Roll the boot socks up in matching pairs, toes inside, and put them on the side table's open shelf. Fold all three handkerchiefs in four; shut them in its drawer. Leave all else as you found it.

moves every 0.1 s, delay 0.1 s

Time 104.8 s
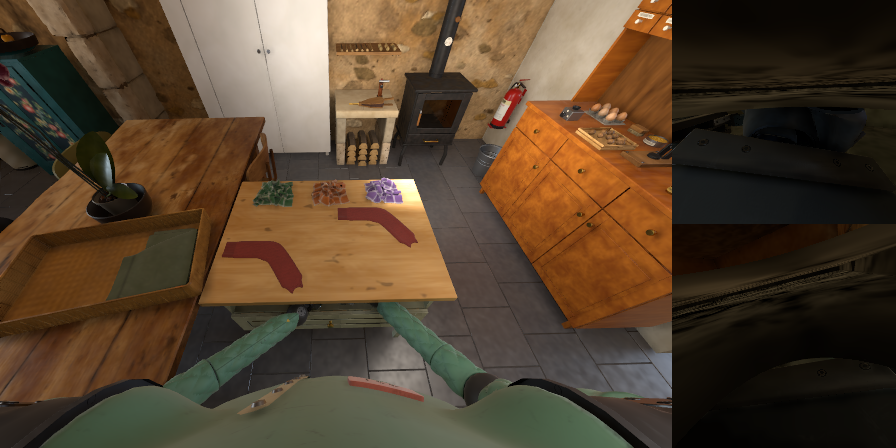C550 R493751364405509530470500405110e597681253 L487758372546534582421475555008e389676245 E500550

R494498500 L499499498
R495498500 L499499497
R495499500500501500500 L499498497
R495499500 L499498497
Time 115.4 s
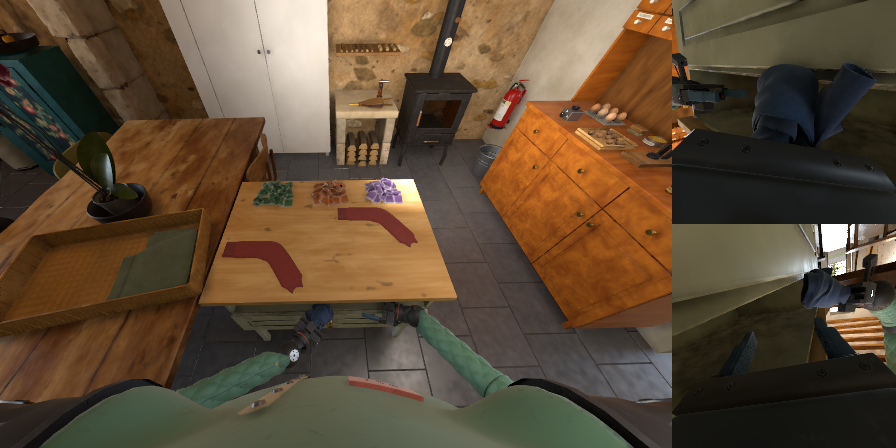C550 R533750341404508526474500404081e623672233 L490753333558527577422489562004e371669232 E500550

R523497472500497501500e518489486 L519493484499505497500
R523497472501497501495e518489486 L518493484500504496500
R523497472e517489485 L518493484500504496500
R522497471500498500497e516489484 L519494483499505496500
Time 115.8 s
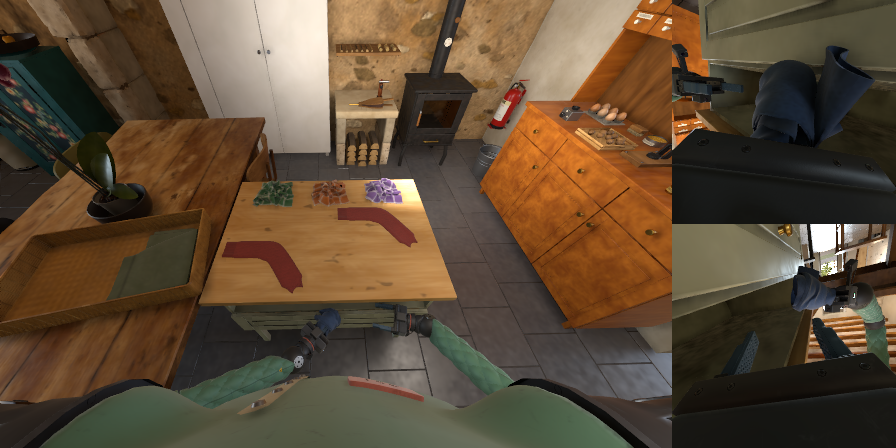C550 R543749329403507522478500403076e631668226 L498751326564525573426493567004e371669234 E500550

R522497472500497501500 L518494483499505497500
R522497472500497501500 L518493484499504497500
R521495475500497501500 L518491485499504496500
R520492475500496501496 L519488485499505495500
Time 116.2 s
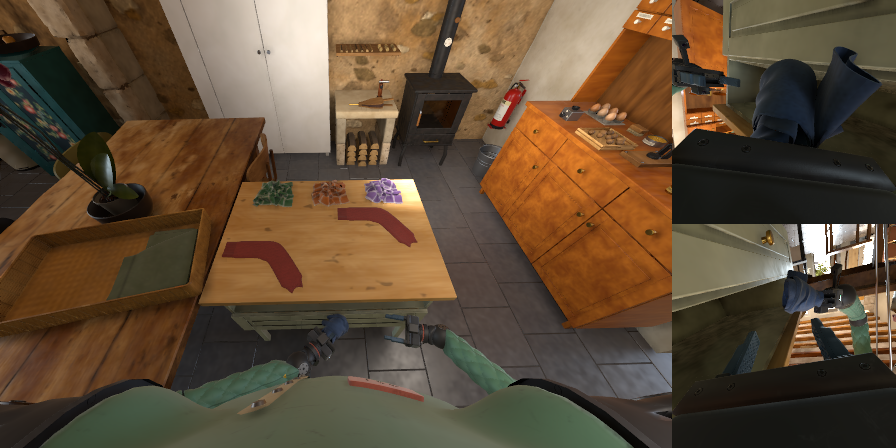C550 R552749317402506519481500402073e637663219 L506748319569523569430497571004e372669235 E500550

R519488480500496501500 L520484486498505495500
R517486482500495501500 L520481488497505495500
R517482486501494501500 L521476488496505494500
R515479488500493501496 L521473489496505493500
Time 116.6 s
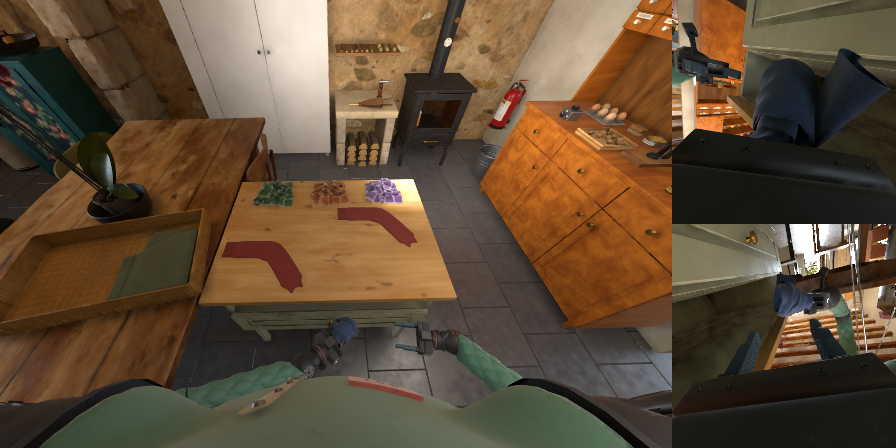C550 R561743308401504511489500401069e646655214 L516740313576519562436506576004e372669238 E500550

R514477489500493501500e521483505 L521472490496505493500
R513477490500493501500 L521471490496505493500
R514476491500493502500 L521470490496505493500
R514476491500494502497 L521471490496506493500
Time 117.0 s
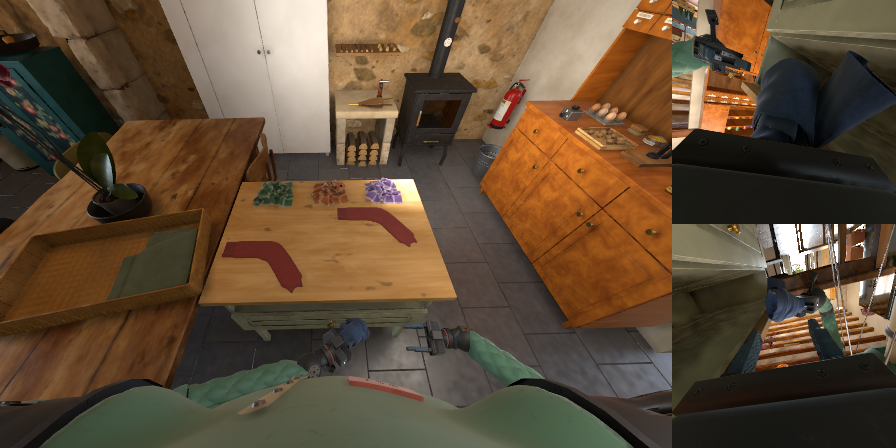C550 R567733304400503501499499400065e655648215 L525728309582515556442517580004e372669241 E500550

R514476490500494501500 L522471490495506493500
R514476490500493501500 L522470490495505493500
R514476492501493501500 L521470490495505493500
R512476493500493501500 L520470490495505493500
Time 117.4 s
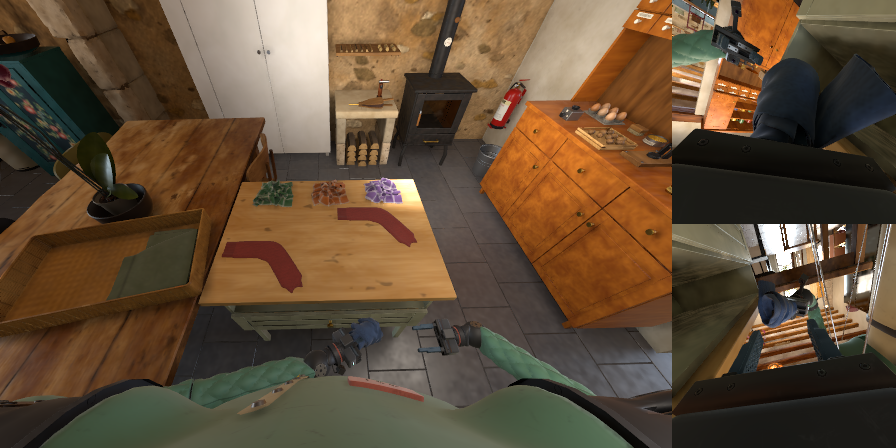C550 R573725300400502493507500400062e660642215 L534717306586511549450527582004e372669244 E500550

R510473495500493501500 L520469491494505493500
R508471497500492501497 L520468491493504492500
R506469500500492501497 L519468492491504492500
R504467503500492501500e514483515 L518468492490504492500
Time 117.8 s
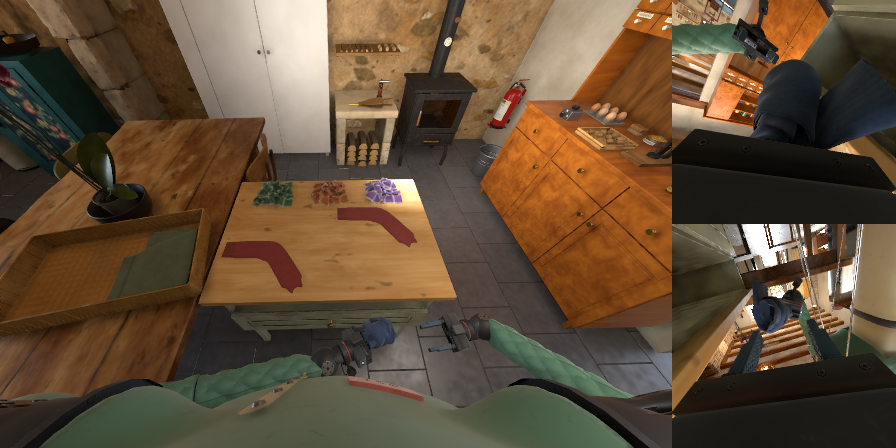C550 R577712299402500480520500402059e668633219 L543703302591506542460542581004e375671246 E500550

R502466504500492500500 L517468493490504492500
R501467505500492500500 L517468493490504492500
R502469505500493500500 L516469494490504493500e516510483
R501475504500494500500 L513475495491503494500e521513466
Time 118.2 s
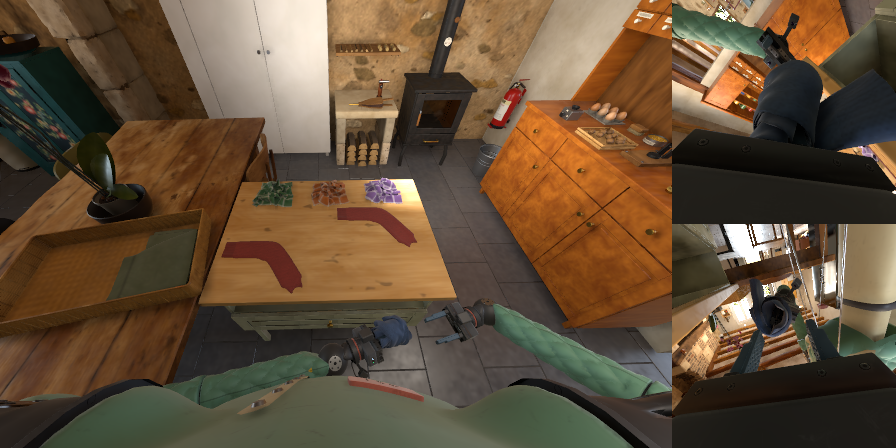C550 R578698301405500470530500405059e674625224 L551690299593502536470558575004e380673242 E500550

R500481502500496501500 L508483495494501495500e519510468
R500487501500497501500 L505488497497501497500
R500494500 L501494499
L499498500499500499500
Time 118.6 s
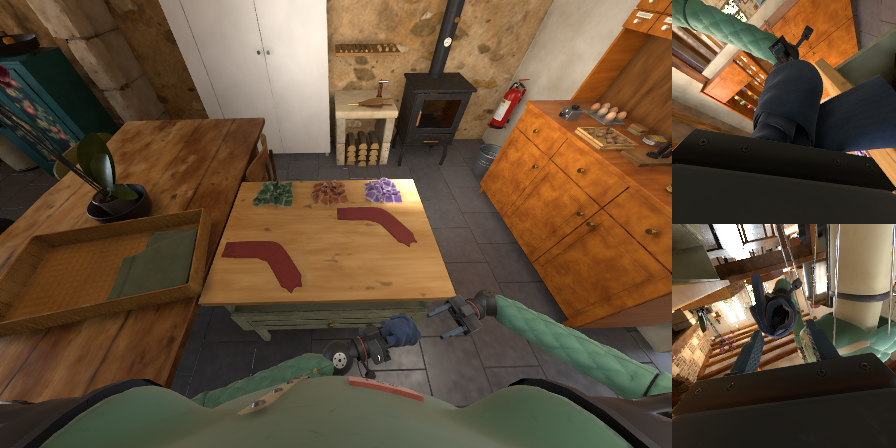C550 R579693303406500465535500406059e675624227 L553685299594500534474563573004e385676234 E500550

L499499499
hold
hold
hold
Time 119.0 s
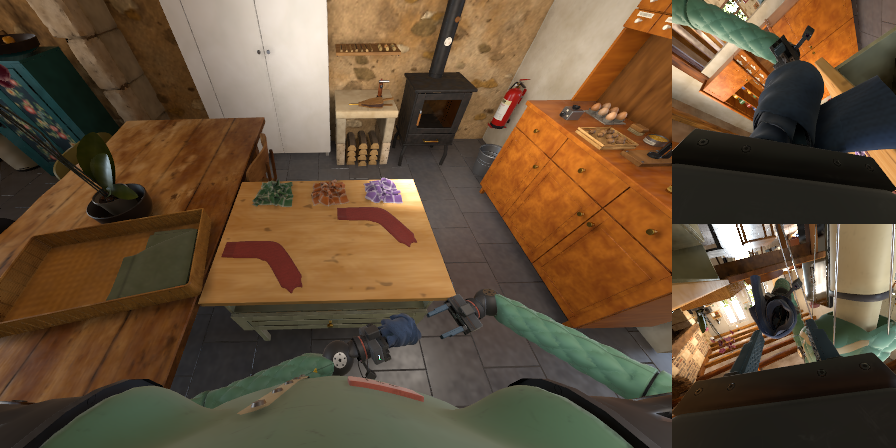C550 R579693302406500465535500406059e675624226 L554685298594500535474564572004e385676234 E500550

hold
R498498499
hold
hold
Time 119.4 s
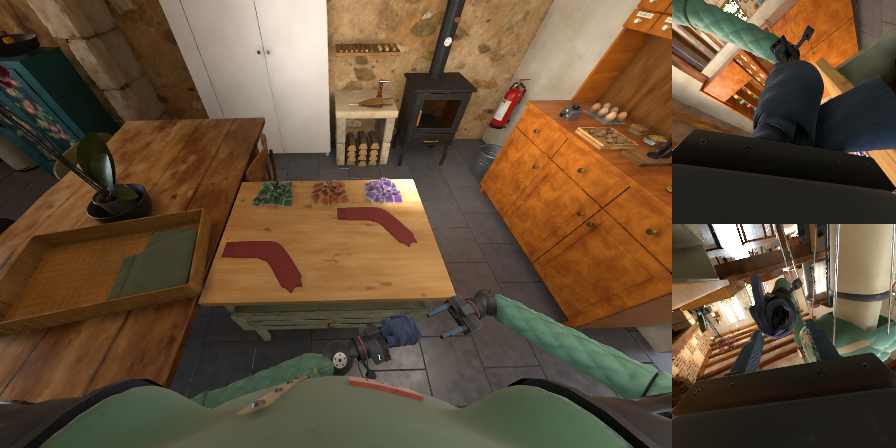C550 R579693302406500465535500406059e675624227 L554685298594500535474564572004e385676234 E500550

hold
L499499498
hold
hold
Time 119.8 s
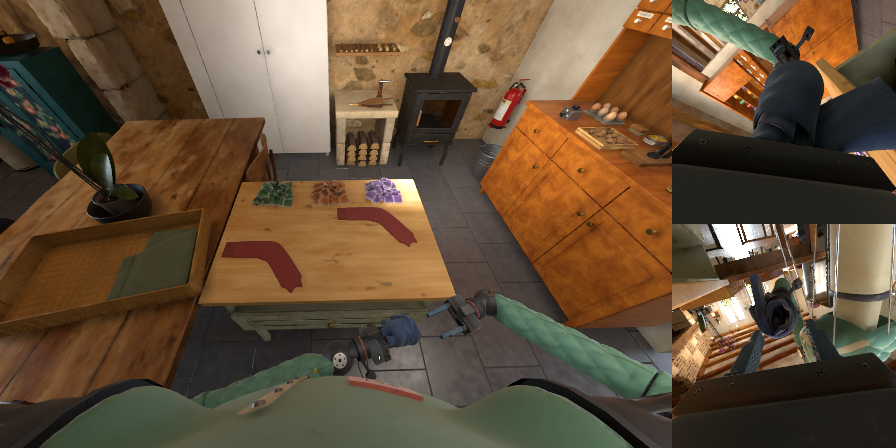C550 R579693302406500465535500406059e675624226 L554685298594500535474564572004e385676234 E500550

hold
hold
hold
hold
L499499499490500496500e505502494
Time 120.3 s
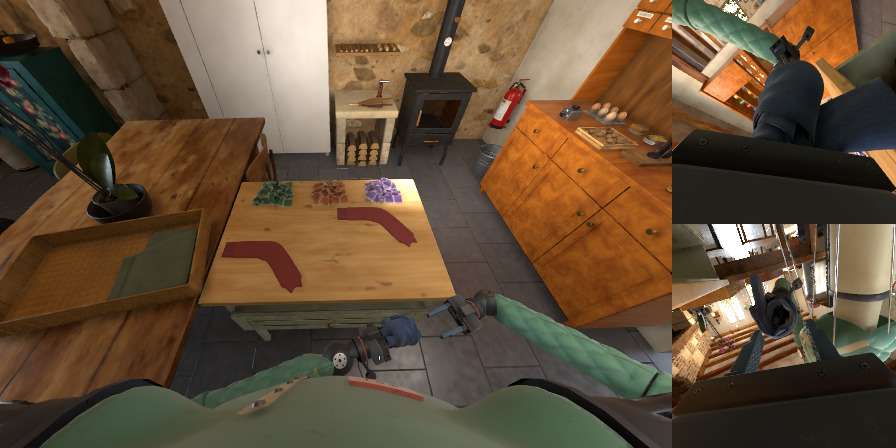C550 R579693302406500465535500406059e675624226 L554685298594500535474564572004e385676234 E500550

L499499499479500492500e499499510
L499499499467500488500
R499499499 L498500500459500485500
L498500499454500483500
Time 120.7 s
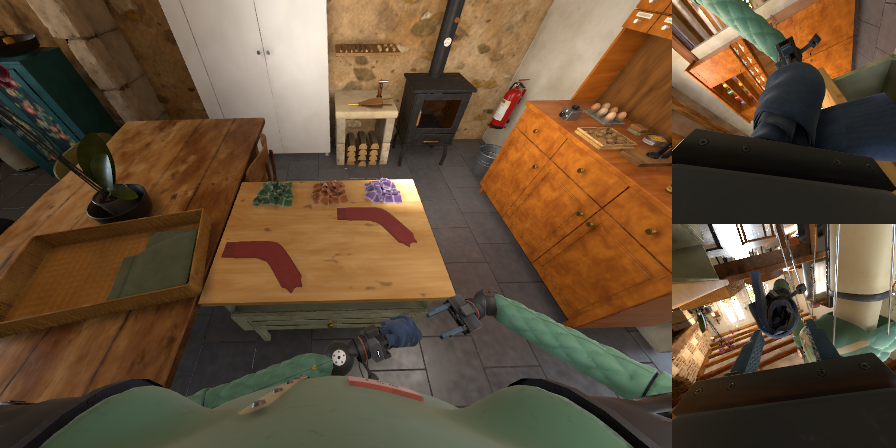C550 R579693302406500465535500406059e675624227 L554685298594500535484589543004e384676237 E500550

L499499498454500482500
L499499500454500482500
L499499499454500483500
L499499499454500483500
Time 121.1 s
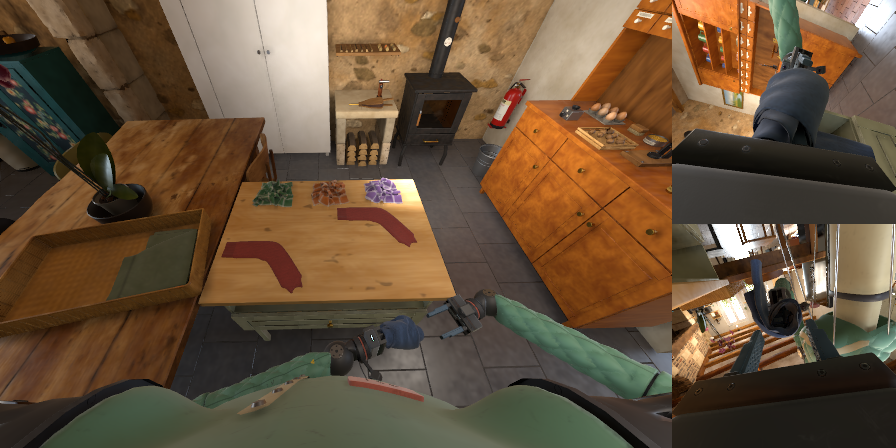C550 R579693302406500465535500406059e675624227 L553685298594500534509596475004e385676234 E500550

L499499500455500483500
L499499499454500483500
L499498499453500483500
L499498499453500483500
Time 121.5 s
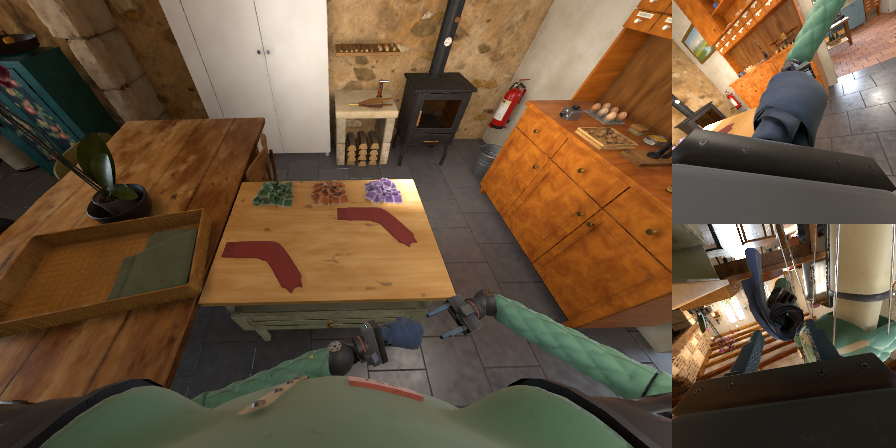C550 R579693302406500465535500406059e675624226 L553685298594500535529554421004e384676234 E500550

L499499499454500482500
L499499499455500482500
L499499499454500483500
L500499499454500483500
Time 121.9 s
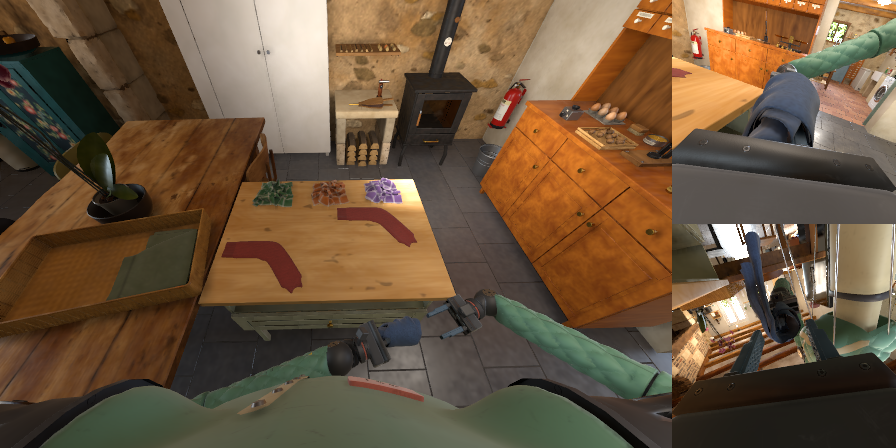C550 R579693302406500465535500406059e675624226 L553685298594500535534482408004e384676234 E500550

L499499499454500483500
L499498499454500482500
L499498499455500483500
L499499499454500483500
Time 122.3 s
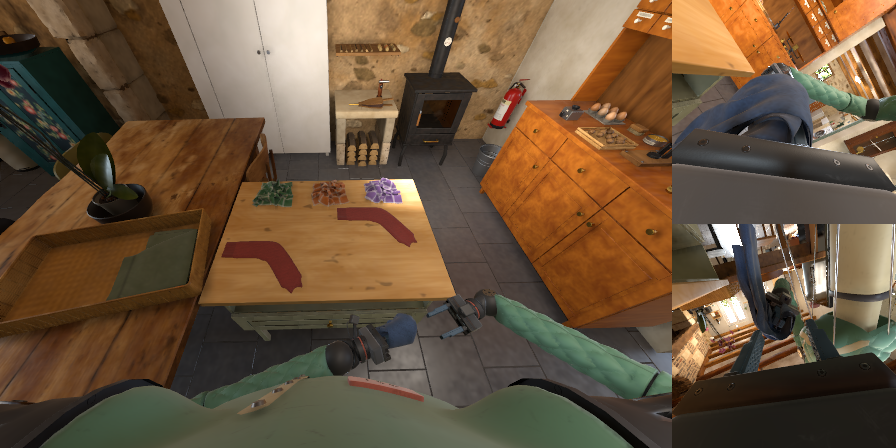C550 R579693302406500465535500406059e675624226 L553685298594500535521420444004e384676234 E500550

L499499499454500482500
L499499500455500483500
L499499500454500483500
L499498499453500482500
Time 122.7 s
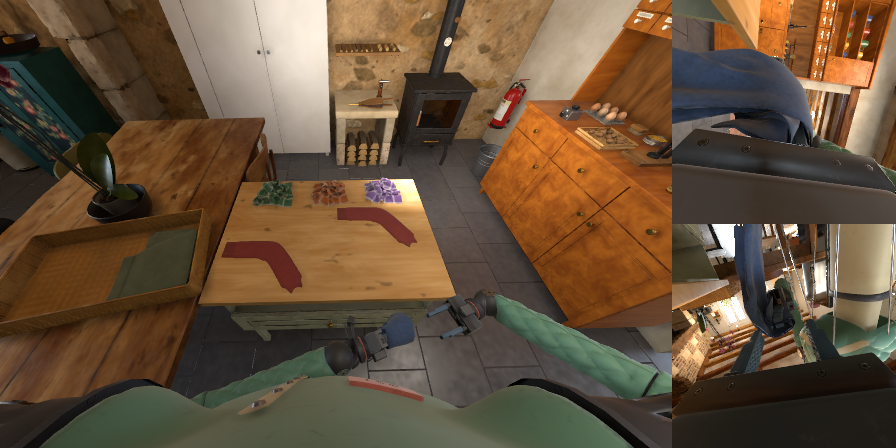C550 R579693302406500465535500406059e675624226 L553685298594500534497400509004e384676234 E500550

L499498499455500483500
L499499499464500486500
L499499499473500490500
L499499499487500495500
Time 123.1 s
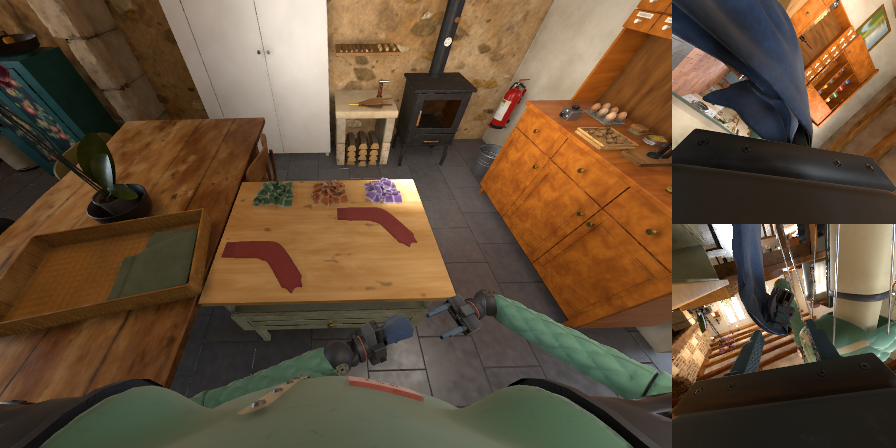C550 R579693302406500465535500406059e675624226 L553685298594500534477426563004e384676234 E500550

L500498499496500498500
hold
L499499500
hold
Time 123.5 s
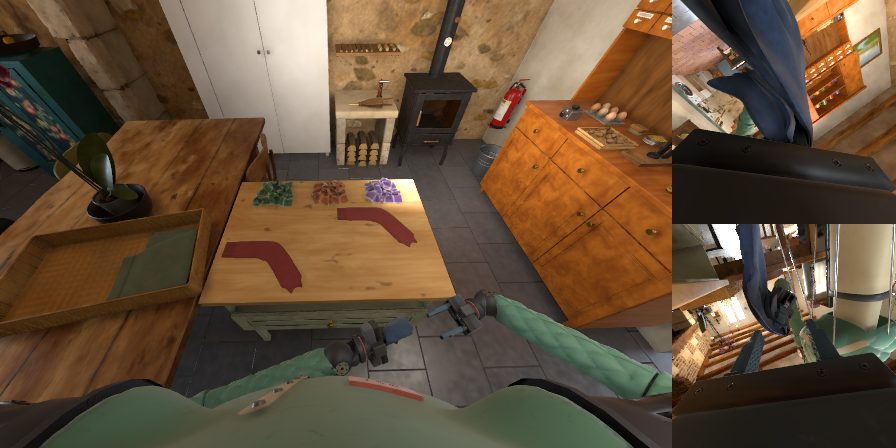C550 R579693302406500465535500406059e675624226 L554685298594500534475432569004e384676235 E500550

hold
hold
hold
hold
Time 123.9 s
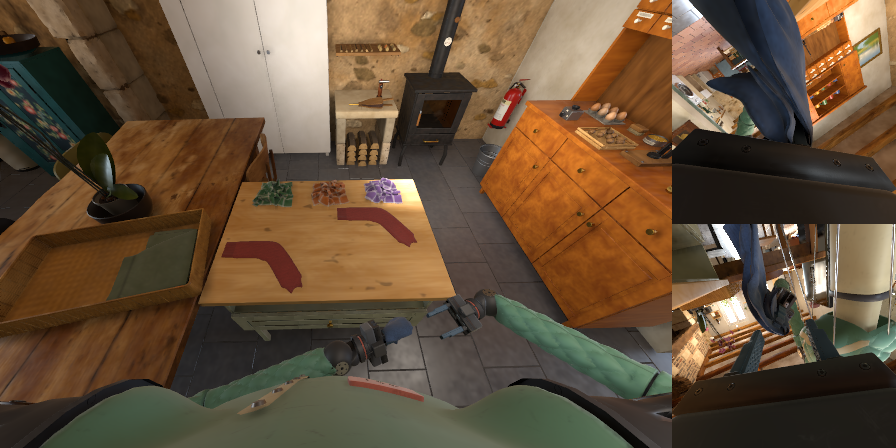C550 R579693302406500465535500406059e675624226 L553685298594500534475432568004e384676235 E500550

hold
hold
hold
hold
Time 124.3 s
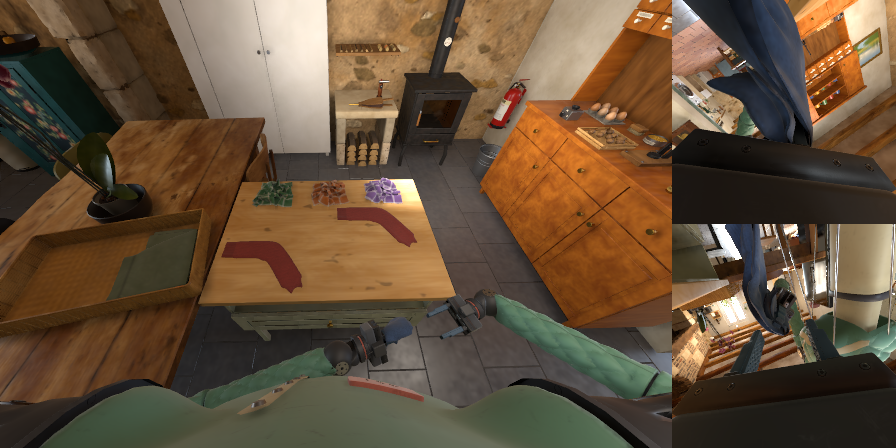C550 R579693302406500465535500406059e675624226 L553685298594500534475432568004e384676235 E500550

hold
hold
hold
hold
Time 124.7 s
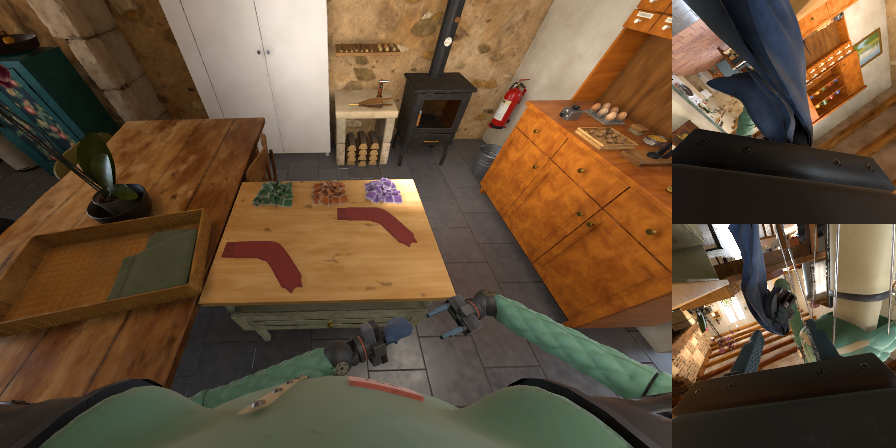C550 R579693302406500465535500406059e675624226 L553685298594500534475431568004e384676235 E500550

hold
hold
hold
hold
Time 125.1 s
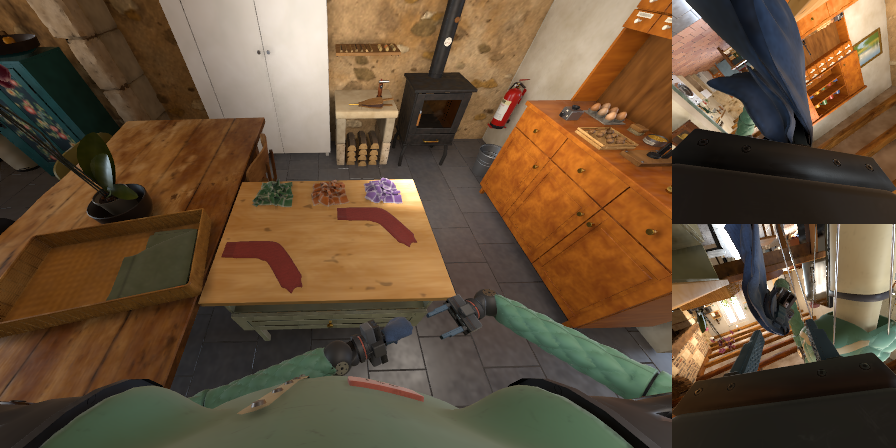C550 R579693302406500465535500406059e675624226 L553685298594500534475431568004e384676235 E500550

hold
hold
hold
hold
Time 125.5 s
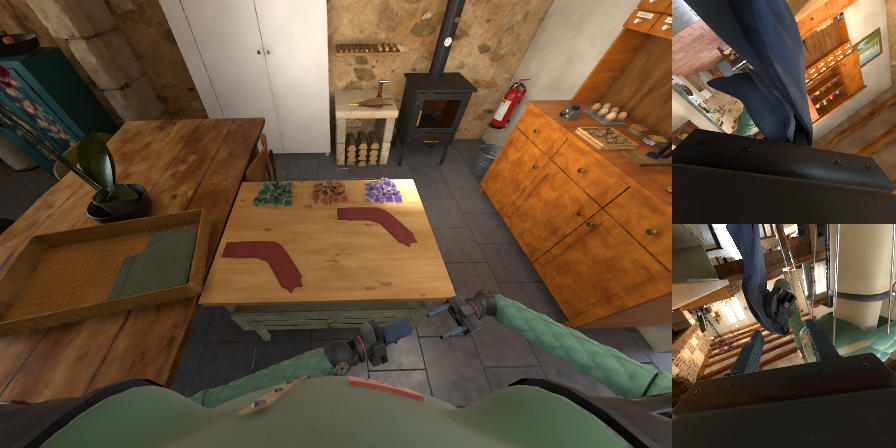C550 R579693302406500465535500406059e675624226 L553685298594500534475431568004e384676235 E500550

hold
hold
R497500499500501499503
R494502500500502499505
R490504500501503500500
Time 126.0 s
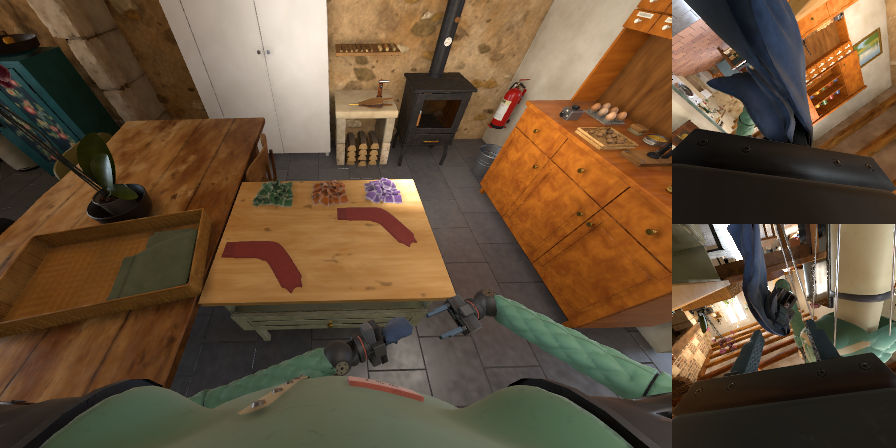C550 R578694302406500466534499406061e675624226 L553685298594500534475431568004e384676235 E500550

R486507500501504500508
R483510501500505500500
R480512502500506500505
R479512501500507500500
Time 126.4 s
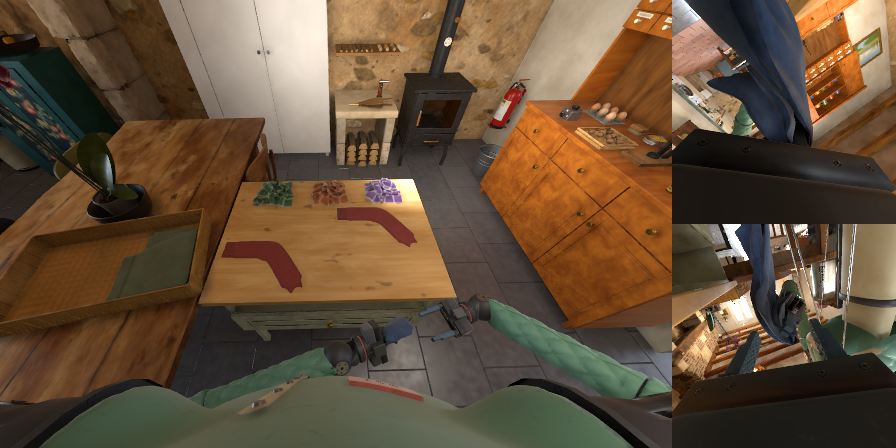C550 R572697303404500472528500404074e672627225 L553685298594500534475431568004e384676235 E500550

R479512501500507500505
R479511501500506499500
R478510501500505499500
R478508499501504500500
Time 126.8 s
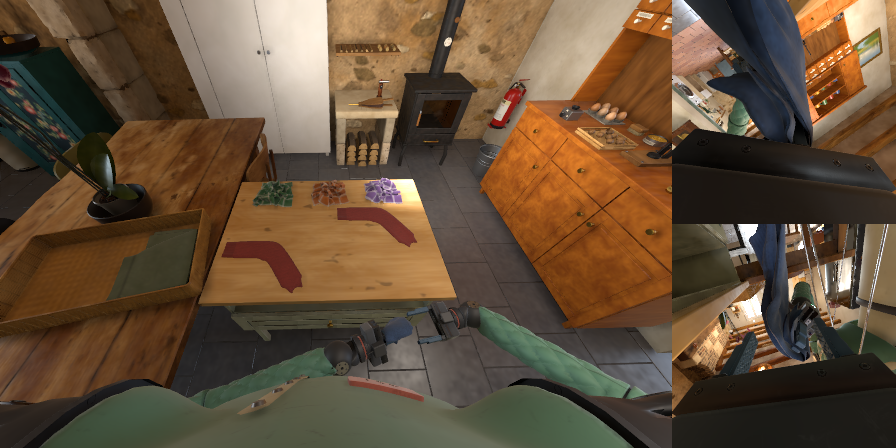C550 R562703304402500482518500402079e666635221 L554685298594500534475431568004e384676235 E500550

R477507498501504500500
R477504498
R476502497
R476501496
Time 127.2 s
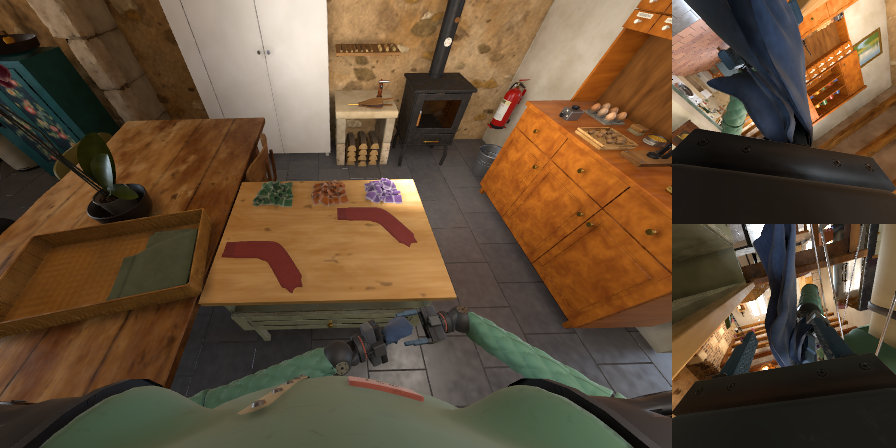C550 R553706304401500485515501401079e663639220 L554685298594500534475431568004e384676235 E500550

R477501496
R476500496
R476500495
R479500496
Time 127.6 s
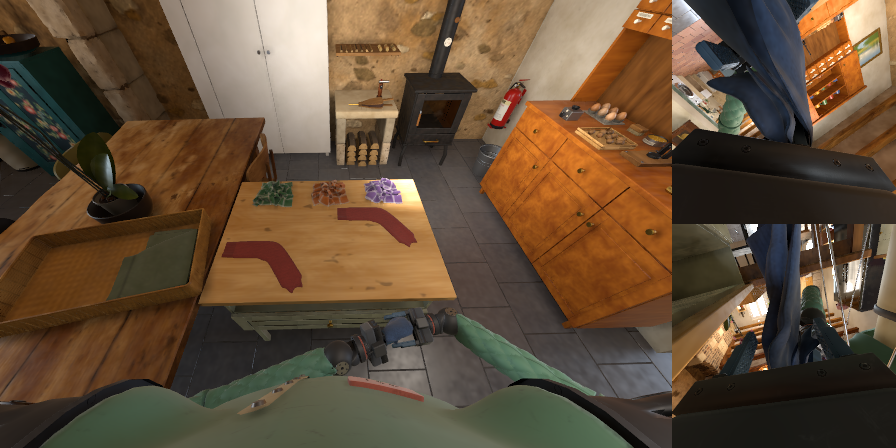C550 R543707302401500485515501401079e659644219 L554685298594500534475431568004e385676235 E500550

R482500497
R487500497
R492499498
hold
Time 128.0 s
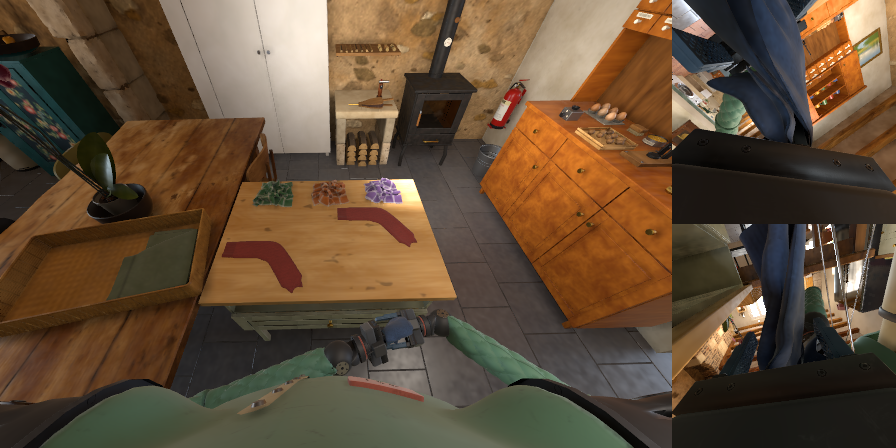C550 R537707301401500485515501401079e656647219 L554685298594500534475431568004e385676235 E500550

hold
R499499499
hold
R499499499500501500466
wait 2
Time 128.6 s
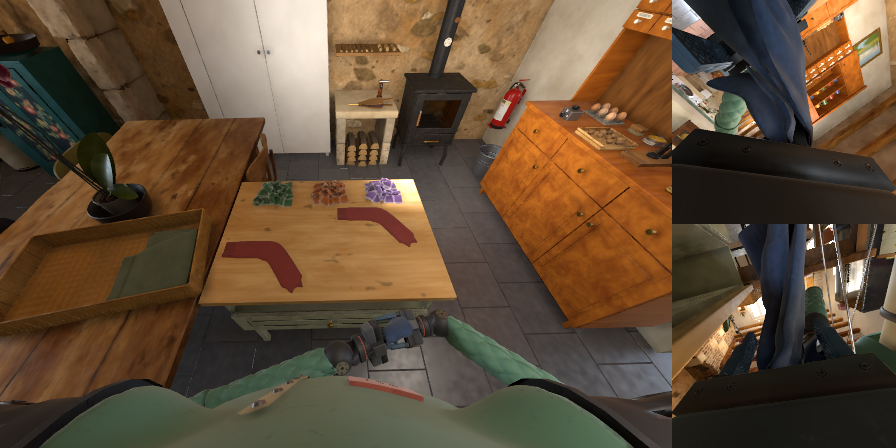C550 R536707301401500486514500401070e656647219 L554685298594500534475431568004e385676235 E500550

hold
hold
hold
R499499499500500500470
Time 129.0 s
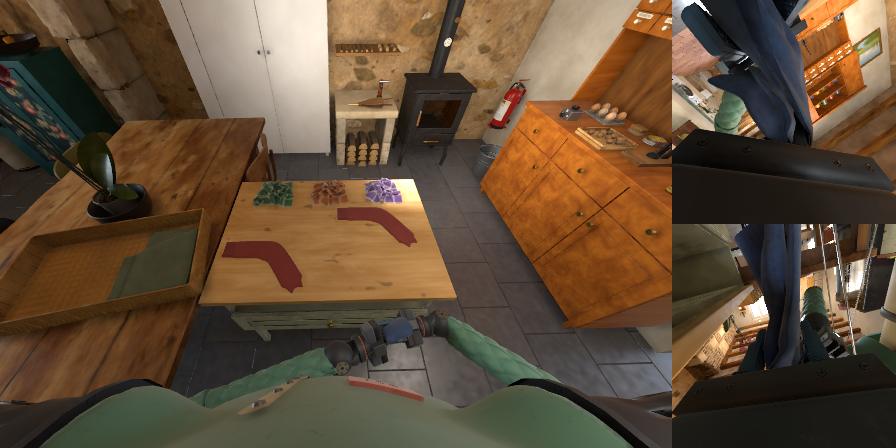C550 R536707301401500486514500401045e656647219 L554685298594500534475431568004e385676235 E500550

hold
hold
hold
R499498499500500500493
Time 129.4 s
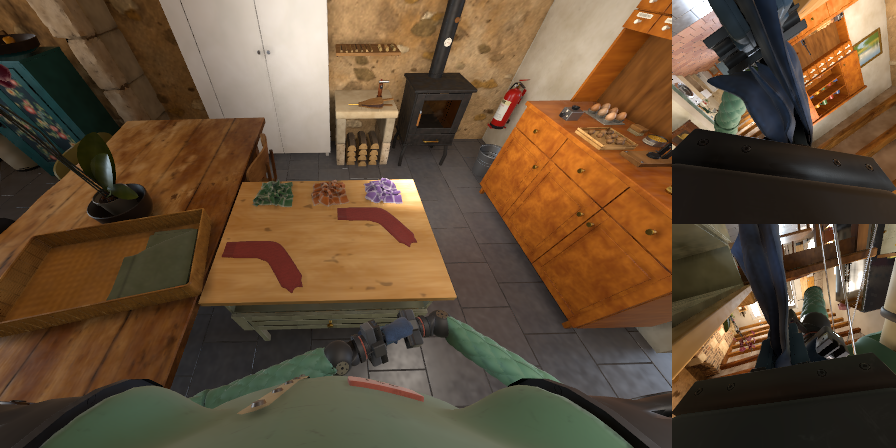C550 R536707301401500486514500401015e655648219 L554685298594500534475431568004e385676235 E500550

R499498499500500500493
R500499499500500500495
Re502499505
hold
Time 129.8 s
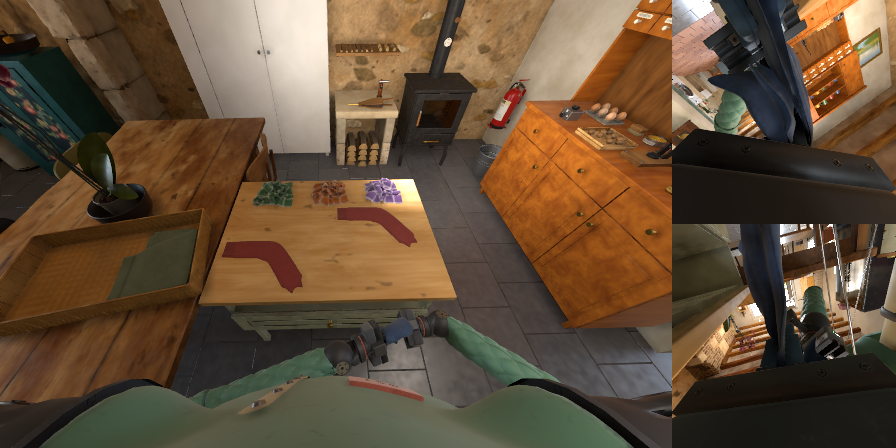C550 R536707301401500486514500401004e656647220 L554685298594500534475431568004e385676235 E500550

hold
hold
hold
hold
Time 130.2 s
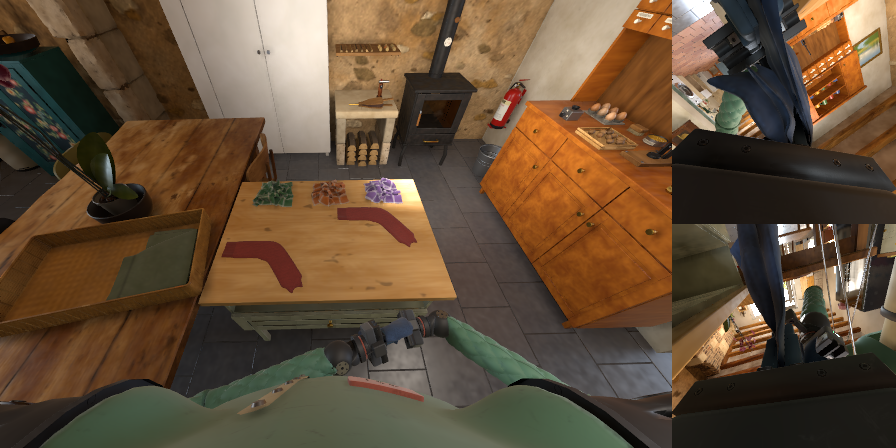C550 R536707301401500486514500401004e656647220 L554685298594500534475431568004e385676235 E500550

hold
R499498500500499499500 L499499499500500500510
L499499499500500500509
hold
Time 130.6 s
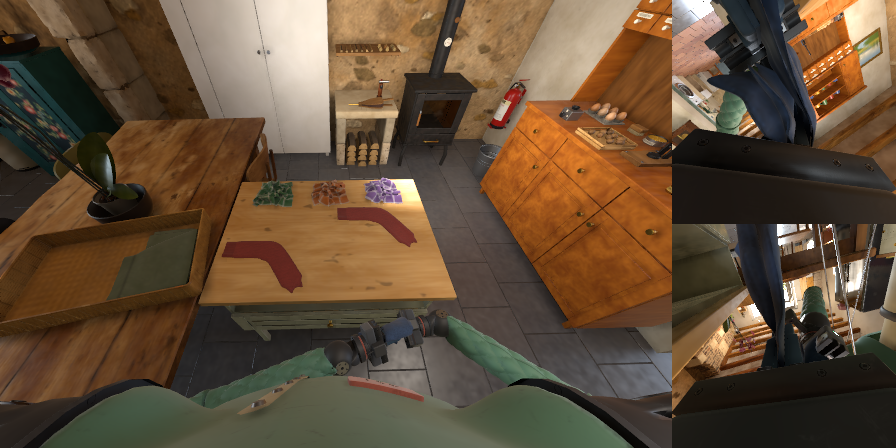C550 R536707301401501485515500401004e657647221 L554685298594500534475431568013e385676235 E500550

hold
hold
R499499499
R499500499
R499502499
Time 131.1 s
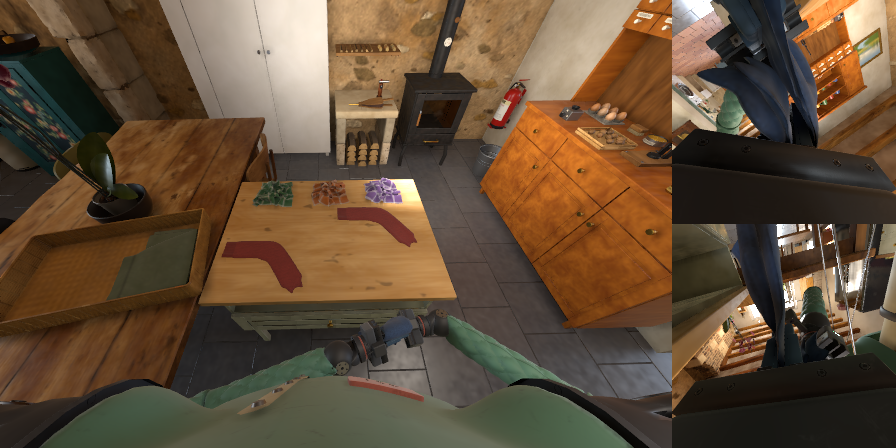C550 R536707301401501485515500401004e656647221 L554685298594500534475432568013e385676235 E500550

R499504499
R499505499
R499506499
R499507499
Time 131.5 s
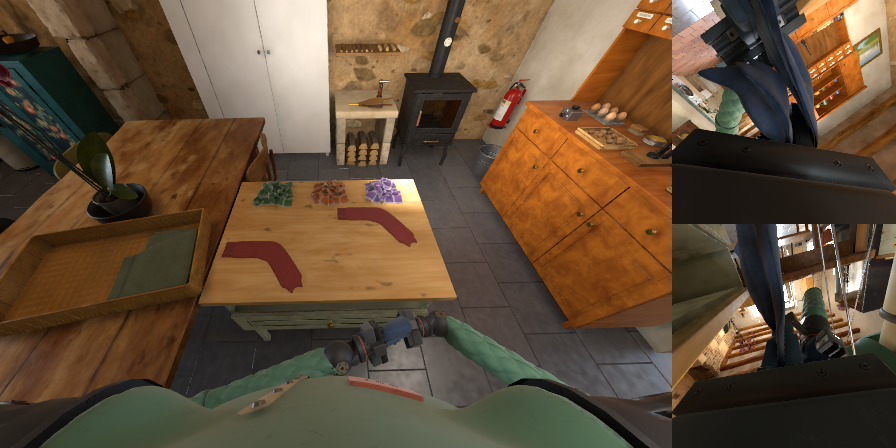C550 R536709301401501485515500401004e656648220 L554685298594500534475432568013e385676235 E500550

R499507499
R499507499
R499506499
R499505499
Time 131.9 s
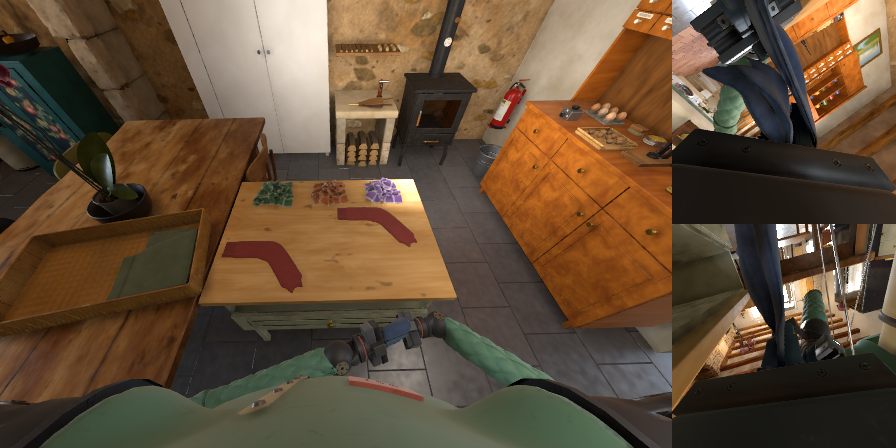C550 R536713301401500485515500401004e654650221 L554685298594500534475432569013e385676235 E500550

R500504499
R500503499
hold
hold
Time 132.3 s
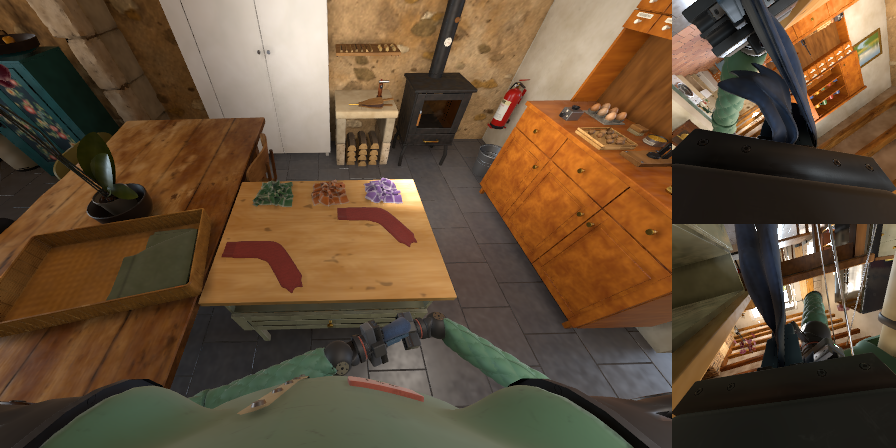C550 R536714301401500485515500401004e653650221 L554685298594500534475432569013e385676235 E500550

hold
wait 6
L499498499500500500487
hold
hold
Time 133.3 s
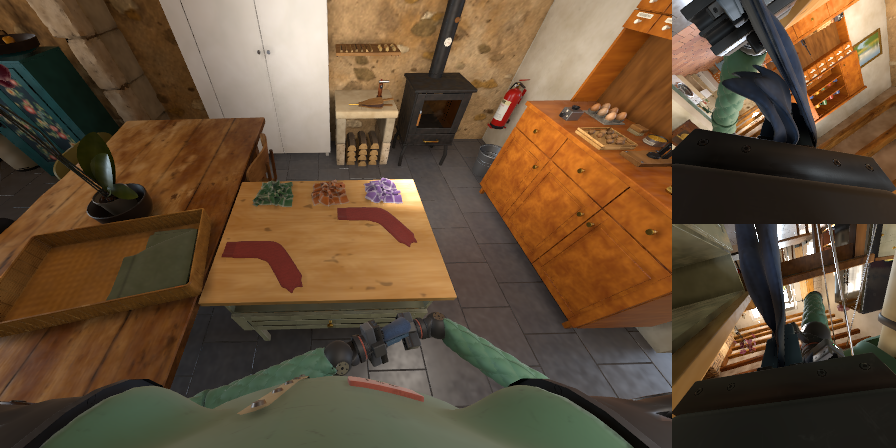C550 R536714301401501485515500401004e653650221 L554685298594500534475432569007e385676235 E500550

hold
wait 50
R499496500501500500500 L499497499499500500500
R499492500 L499495499498500499500
R498487501502499501500 L500491499497500499500
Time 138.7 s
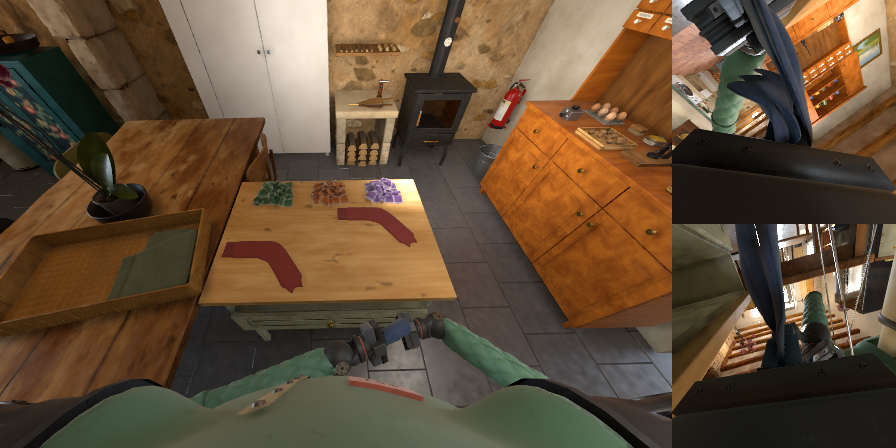C550 R536713301401501485515501401004e654650221 L554685298594500534475433569004e385676234 E500550

R498481502503499501500 L500486499495500498500
R498476502504500501500 L499481499494500498500
R498474503504500501500 L499477499494500497500
R497473504504499501500 L499476498493500497500
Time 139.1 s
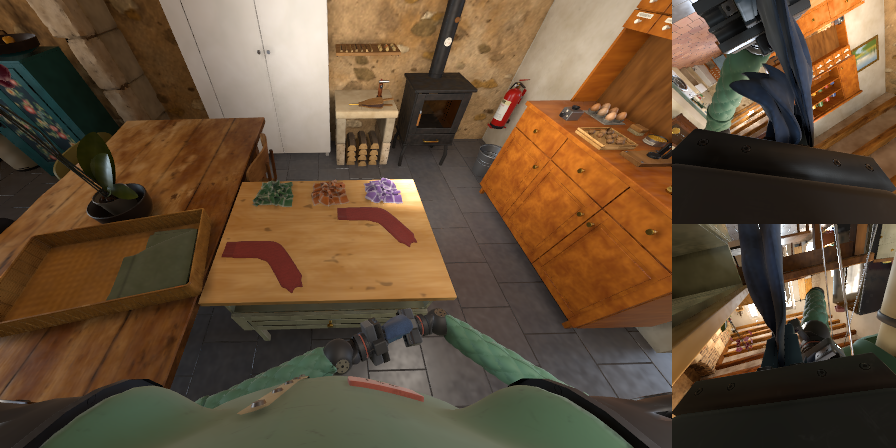C550 R536707302401500485515504401004e655648220 L554679298594500534473438573004e387677229 E500550

R497473505505499501500 L499476499493500497500
R497475505506499501500 L499478500492500497500
R496479506506499501500 L499482499490499496500
R495481508507499502500 L499485499488499495500
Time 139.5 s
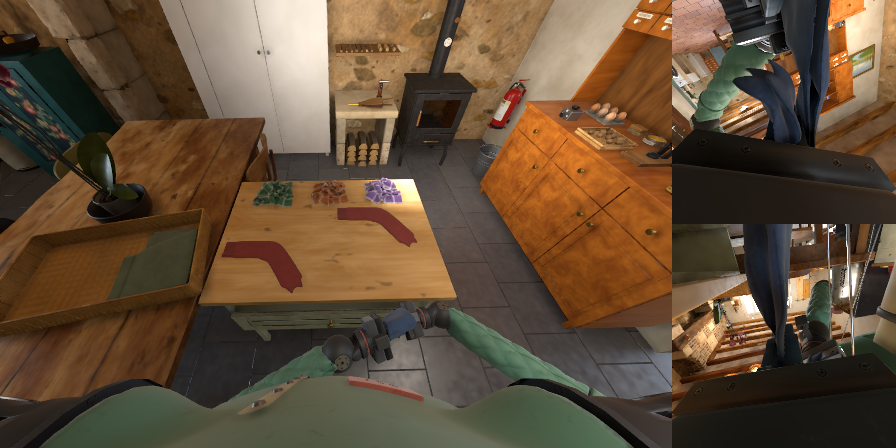C550 R535696304401500483516511402004e658645222 L554670298594500534471447580004e392678219 E500550

R495484510508499502500 L499489499486500495500
R495486510510498502500 L499493499484500494500
R494488511510498502500 L499494499483500493500
R494489511510498502500 L499496500483500493500
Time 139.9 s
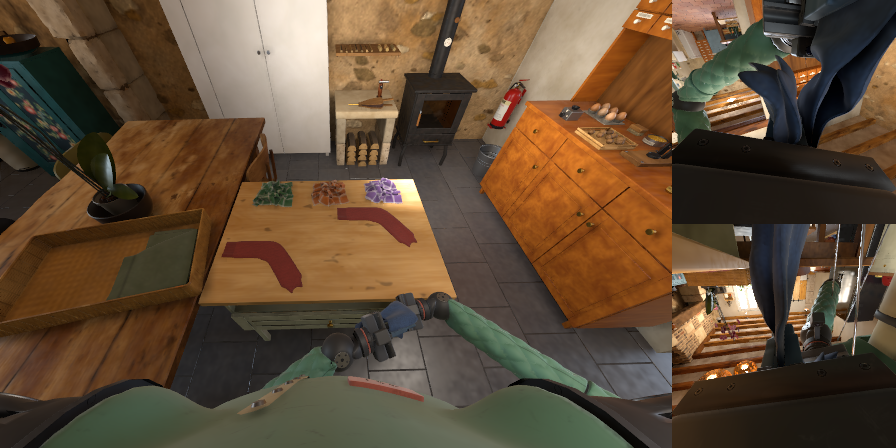C550 R533689309402500481518525405004e657647225 L554665298594500534467470590004e399679208 E500550

R495490511511499502500 L500497499483500494500
R495490511511499502500 L499499499483500494500
R495490510510498502500 L499500499483500494500
R495491509510498502500 L499502499483500493500e512500488
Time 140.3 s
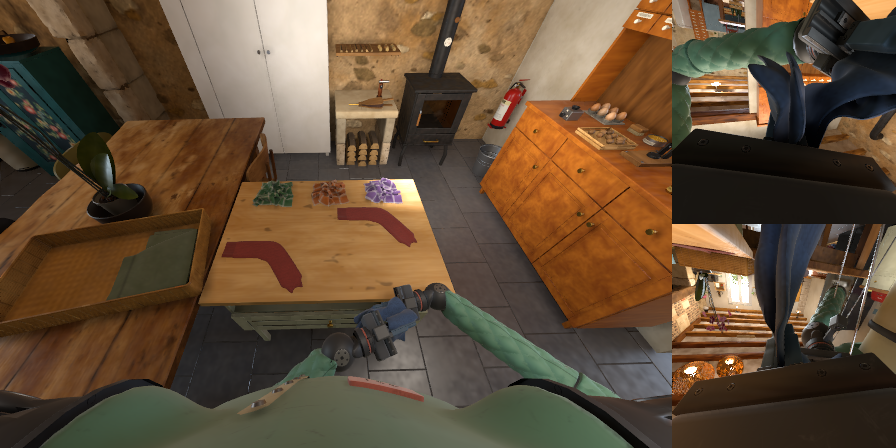C550 R531686314402500480519538409004e655649227 L554665298594500534466493594004e404679202 E500550

R496492508510499502500 L499504499483500493500
R496493508510499503500 L499504499483500494500
R495493508511498503500 L499504499483500494500
R496493507511498502500 L499506499483500494500e512499489
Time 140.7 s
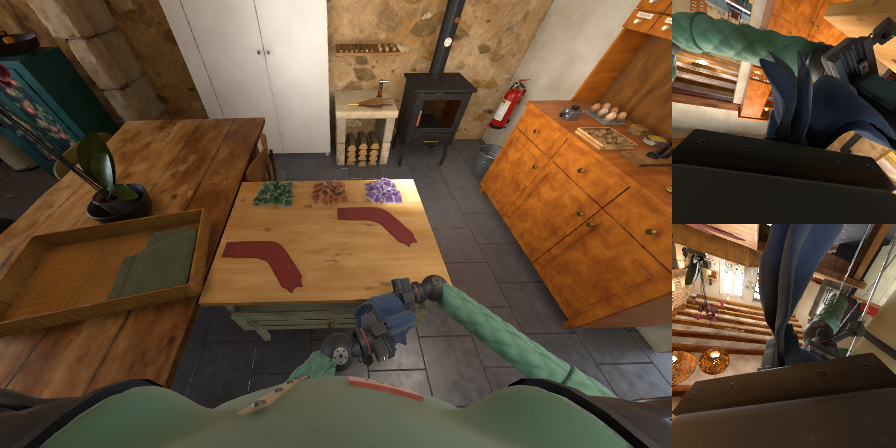C550 R530682318403499477519553418004e651652231 L554667298594500534467524591004e410679194 E500550

R496493507510498502500 L499507499483500493500e510499491
R496493506510499502500 L500508499483499493500e511499490
R496494506510499503500 L499509499483499494500e512499490
R497494505510498503500 L499509499483500494500e512499490
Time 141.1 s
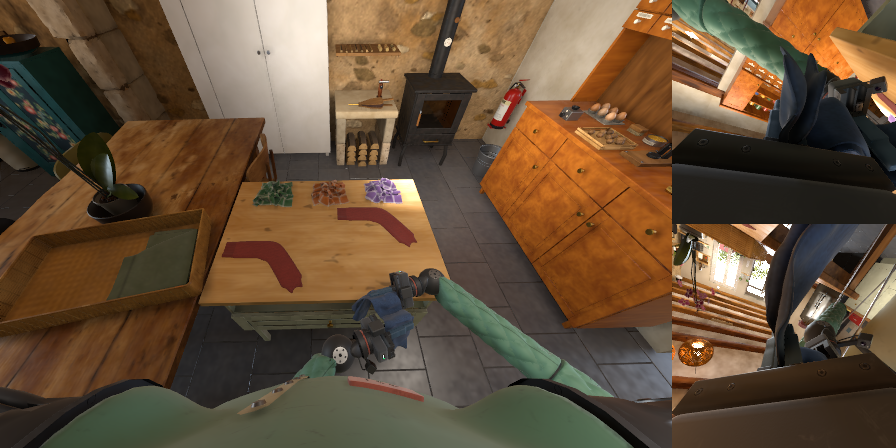C550 R528680321403500475519566427004e649655233 L554670298594500535470549582004e414678190 E500550

R497495503510498503500 L499510499483500494500
R498495502510499502500 L499510499483500494500
R498495502510499503500 L499511499484500494500
R498495501510498503500 L499512499483500493500
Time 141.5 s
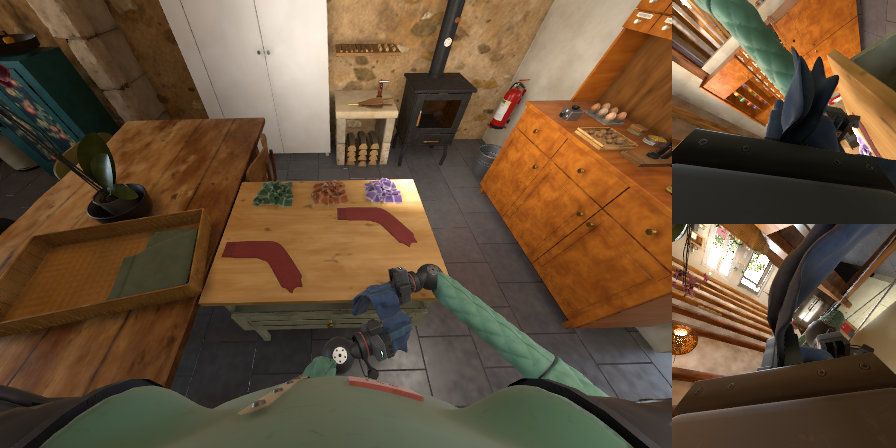C550 R528678323404500472518577438004e646656235 L554675298594500534476571566004e418677186 E500550

R499495500510498503500 L499512499483500493500
R499495500510498503500 L499511500483500494500
R499495499510499503500 L499512499483500494500
R499496499509499503500 L499511499485500495500
